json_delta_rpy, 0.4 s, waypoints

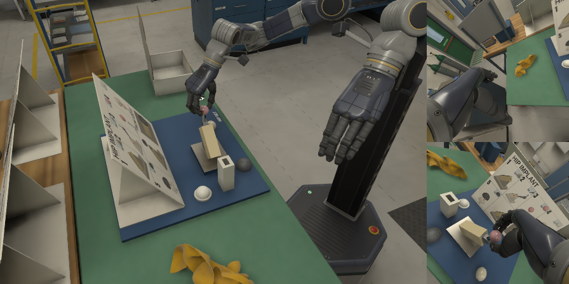R 536 -360 189, 0 1 -100, 100 -10 0, 27, tips 15 24 124, 24 67 125, 6 67 125, -10 43 56, -22 42 51. L 587 84 364, 0 0 -100, -100 0 0, 96, tips 15 12 123, 21 -106 124, 4 -106 125, -13 -107 122, -28 -104 102. Base. Camera 1101 237 797, -52 -52 -67, -68 73 -3

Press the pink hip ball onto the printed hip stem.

{"right": {"position": {"x": 0.4, "y": 0.3, "z": 10.2}, "grip": 0.46, "thumb": {"thumb_x": 0.0, "thumb_y": -7.5, "thumb_z": 0.0}, "index": {"index_x": 0.1, "index_y": 8.8, "index_z": 0.0}, "middle": {"middle_x": 0.0, "middle_y": 9.9, "middle_z": 0.0}, "ring": {"ring_x": 0.0, "ring_y": -1.0, "ring_z": 3.0}, "little": {"little_x": 0.0, "little_y": -1.0, "little_z": 2.0}}, "left": {"position": {"x": 0.2, "y": 0.1, "z": 0.4}, "rotation": {"roll": -0.1, "pitch": -0.1, "yaw": 0.0}}, "base": {"forward": -0.8, "left": -0.1, "turn_left": 0.0}}
